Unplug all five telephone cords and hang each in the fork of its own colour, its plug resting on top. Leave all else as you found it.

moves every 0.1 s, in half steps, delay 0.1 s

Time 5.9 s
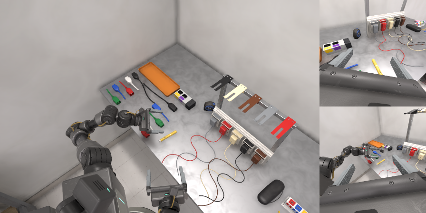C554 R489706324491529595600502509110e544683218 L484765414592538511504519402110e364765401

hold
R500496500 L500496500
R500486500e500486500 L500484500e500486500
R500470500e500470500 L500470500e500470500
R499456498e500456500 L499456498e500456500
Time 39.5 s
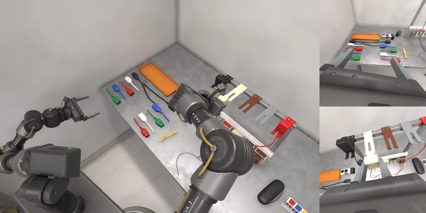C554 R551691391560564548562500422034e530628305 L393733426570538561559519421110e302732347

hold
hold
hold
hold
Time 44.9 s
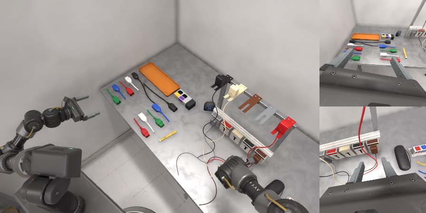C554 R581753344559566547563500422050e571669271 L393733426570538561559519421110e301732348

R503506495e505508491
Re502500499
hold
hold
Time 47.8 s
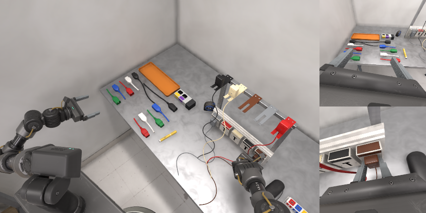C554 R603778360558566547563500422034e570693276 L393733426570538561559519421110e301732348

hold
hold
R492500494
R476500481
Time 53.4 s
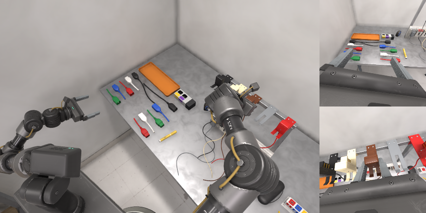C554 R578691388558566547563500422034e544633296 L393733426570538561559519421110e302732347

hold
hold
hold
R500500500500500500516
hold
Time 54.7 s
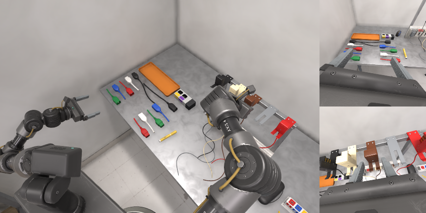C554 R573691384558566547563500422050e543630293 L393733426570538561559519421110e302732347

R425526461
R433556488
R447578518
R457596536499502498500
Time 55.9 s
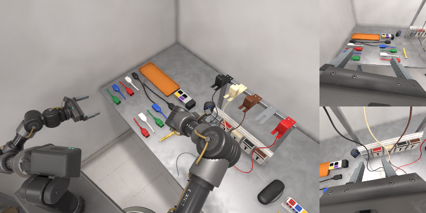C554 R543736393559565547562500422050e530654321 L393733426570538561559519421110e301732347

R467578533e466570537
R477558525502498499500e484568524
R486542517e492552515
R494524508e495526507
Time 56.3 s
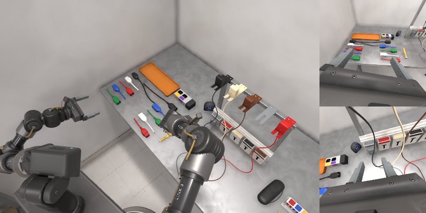C554 R536752400560565547562500422050e523669329 L393733426570538561559519421110e301732347

R497508503e497506503
R497500500500500500500e500502500
hold
hold
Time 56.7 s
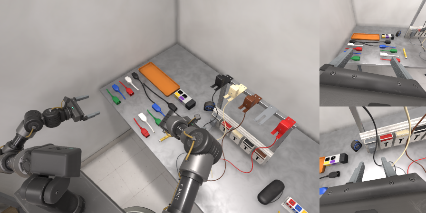C554 R535755401560564548562500422050e523672330 L393733426570538561559519421110e302732347

R497506518e494518505
R493512535e486536512
R491520552e474548519
R496528561e472560516
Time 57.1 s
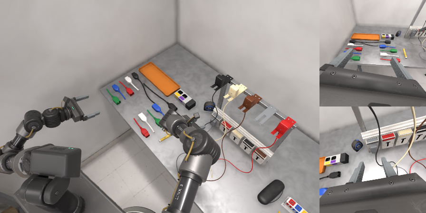C554 R534756404560564548562500422050e521676331 L393733426570538561559519421110e302732347

R513538559e479570510
R536550549e483570504
R550554541e481562503
R554552533e487562497
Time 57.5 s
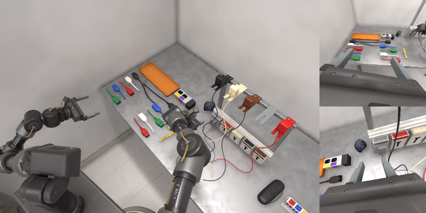C554 R537764416560565547562500421050e516689333 L393733426570538561559519421110e301732348

R552538509e514542488
R548526486
R546514474
R541512474
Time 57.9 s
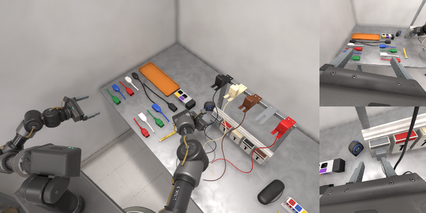C554 R547772419560564547562500422050e517698331 L393733426570538561559519421110e301732347

R534514490
R526520507
R520524515
R519520513
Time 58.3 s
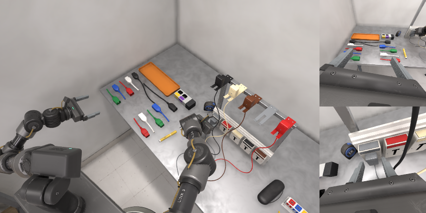C554 R555776416560564548562500422050e521700329 L393733426570538561559519421110e301732347

R512512508
hold
hold
hold
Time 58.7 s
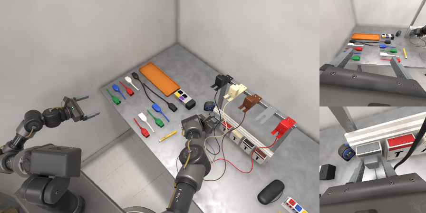C554 R557778418560564548562500422050e518703330 L393733426570538561559519421110e301732347

hold
R500500500500500500460
R502500499500500500460
R500500500500500500460
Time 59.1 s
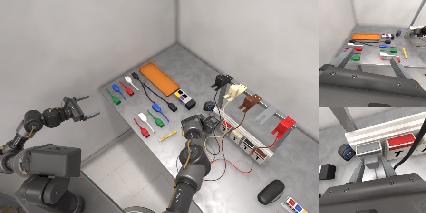C554 R557778418560564548562500422046e518703330 L393733426570538561559519421110e301732347

R502500499500500500465
hold
hold
R492500491
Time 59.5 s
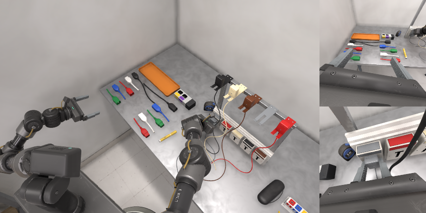C554 R557778418560564548563500422034e518703330 L393733426570538561559519421110e301732347

R478500480
R458498465
R443494454
R440476451
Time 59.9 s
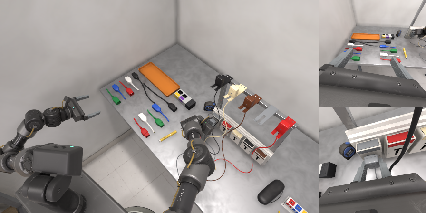C554 R554778416560563548563500422034e522701329 L393733427570538561559519421110e302732347

R444450455
R444430455e522444495
R444416455e512440498
R449408452e507438499
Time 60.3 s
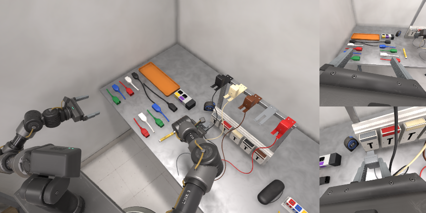C554 R541770406559564548563500422034e529693326 L393733426570538561559519421110e301732347

R456402451e497418505
R479400450e494392500
R507402450e501376486
R534406448e508368469
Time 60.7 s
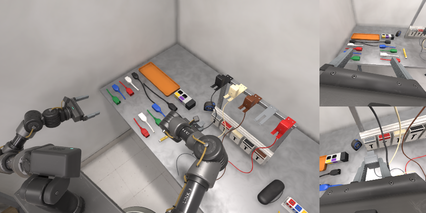C554 R533750396559564549563501422034e529676326 L393733426570538561559519421110e301732347

R553410445e517374455
R563414447e534398440
R564414449e546420430
R565416450e551434423
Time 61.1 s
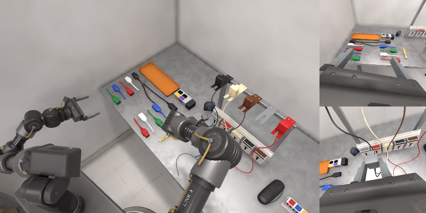C554 R542732386560564548563500422034e534651317 L393733426570538561559519421110e302732347

R565416450
R564416452
R564418452
R565416450
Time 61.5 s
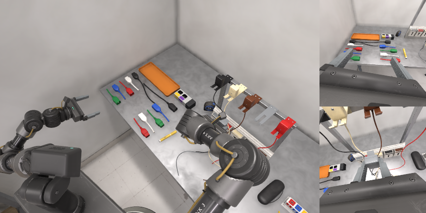C554 R555715376559564548563500422034e544639301 L393733426570538561559519421110e302732347

R564416452
R559422455
R555428459e516470426
R545442467
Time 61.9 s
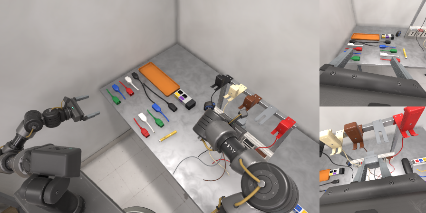C554 R568698366560564548563500422034e552632282 L393733426570538561559519421110e302732347

R532456476
R520474486
R510488494
hold
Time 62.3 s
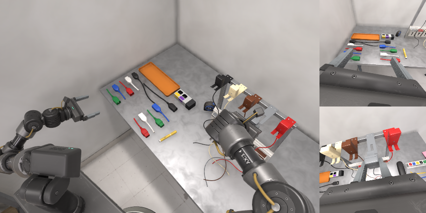C554 R575688360560564548563500422034e554628272 L393733426570538561559519421110e302732347

hold
hold
hold
hold
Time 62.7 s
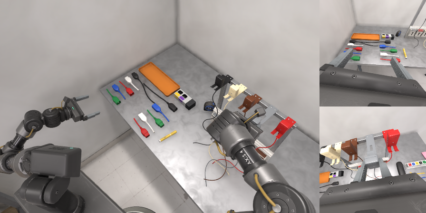C554 R576688360560564548562500422034e554628272 L393733426570538561559519421110e302732347

hold
hold
hold
hold
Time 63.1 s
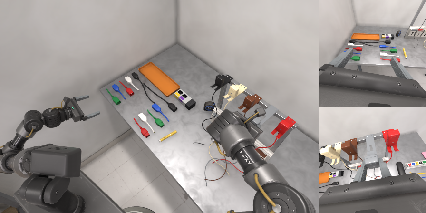C554 R576688360560564548562500422034e554628272 L393733426570538561559519421110e302732347

hold
R513500510
R526500522
R536500530
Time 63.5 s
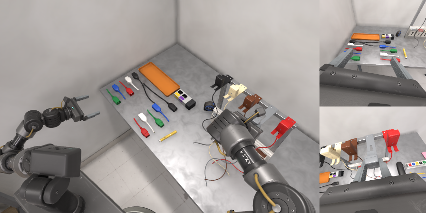C554 R577688361560564548562500422034e554628272 L393733426570538561559519421110e302732347

R540500532
R539502530
R536500527
R533502524
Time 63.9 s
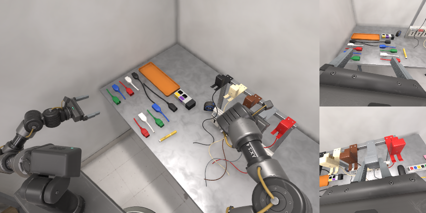C554 R584689367560565548562500422034e555632276 L393733426570538561559519421110e302732347

R531504524
R520510517
R509516508
R503512500
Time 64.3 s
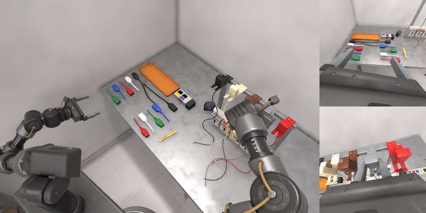C554 R590690372560565548562500422034e555635279 L393733426570538561559519421110e302732347

hold
hold
hold
hold
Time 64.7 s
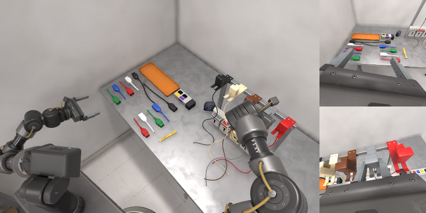C554 R591691372560564548562500422034e556636279 L393733426570538561559519421110e302732347

hold
hold
hold
hold
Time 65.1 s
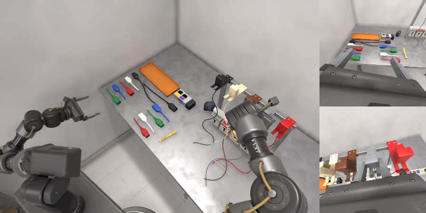C554 R591691372560564548562500422034e556636279 L393733426570538561559519421110e302732347

hold
hold
R500500500500500500516
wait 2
R500500500
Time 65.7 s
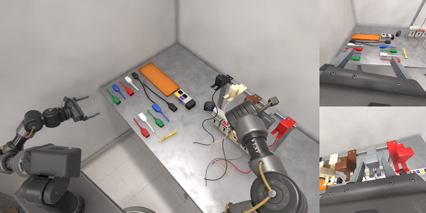C554 R591691372560564548562500422050e556636279 L393733426570538561559519421110e302732347

hold
R491500492
R476498481e494484490
R459496467
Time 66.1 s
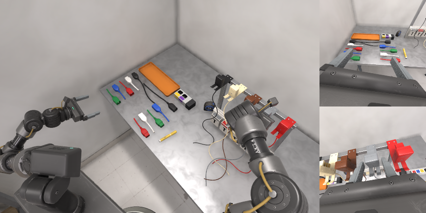C554 R589691371560564548562500422050e556635279 L393733426570538561559519421110e302732347

R444496455
R438496451
R440496451
R450498459
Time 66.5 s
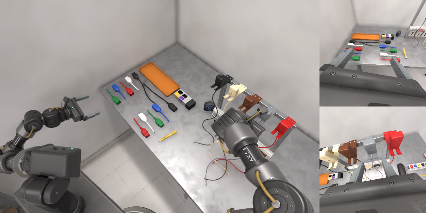C554 R578691362560564548563500422050e555631274 L393733426570538561559519421110e301732347

R461500470e484474490
R477500482e483476496
R488500492
R497500497
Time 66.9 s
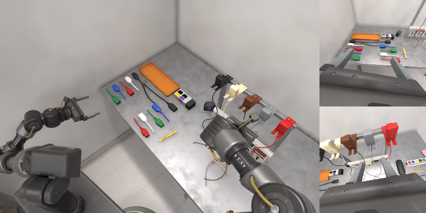C554 R571690357560564548562500422050e553626271 L393733426570538561559519421110e301732347

hold
hold
hold
hold
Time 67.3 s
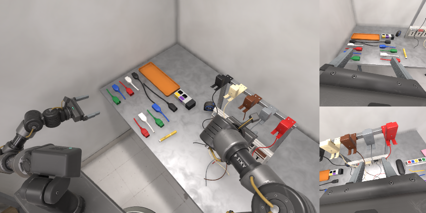C554 R571690357560564548562500422050e552626271 L393733426570538561559519421110e301732347

hold
hold
hold
hold
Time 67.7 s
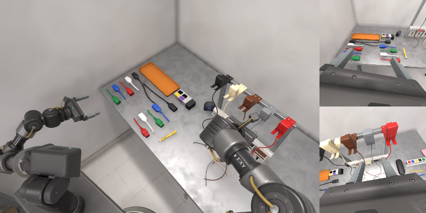C554 R571690357560564548562500422050e552626271 L393733426570538561559519421110e301732347

hold
hold
hold
hold
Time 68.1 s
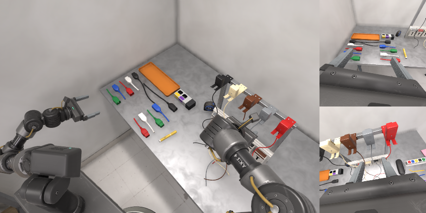C554 R571690357560564548562500422050e552626271 L393733426570538561559519421110e301732347

done
